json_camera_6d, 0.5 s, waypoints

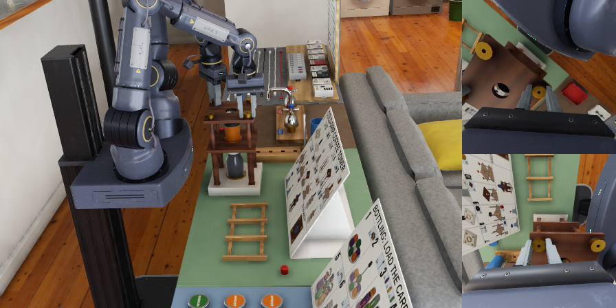R 50 -127 1642, 7 88 47, -100 6 4, 27. L -52 -178 1758, 7 88 46, -49 -37 79, 27. Base. Camera 933, -7 -88 -46
{"right": {"position": [0.050, -0.127, 1.642], "rotation": [-0.002, 0.471, -0.882, -0.997, 0.063, 0.036], "gripper": 0.027}, "left": {"position": [-0.052, -0.178, 1.758], "rotation": [-0.867, 0.285, -0.409, -0.494, -0.371, 0.787], "gripper": 0.027}, "base": [0.000, 0.000, 0.000]}

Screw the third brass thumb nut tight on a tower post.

{"right": {"position": [0.050, -0.126, 1.642], "rotation": [-0.825, 0.314, -0.469, -0.560, -0.349, 0.751], "gripper": 0.019}, "left": {"position": [-0.053, -0.178, 1.759], "rotation": [-0.900, -0.144, 0.411, 0.430, -0.443, 0.786], "gripper": 0.019}, "base": [0.000, 0.000, 0.000]}
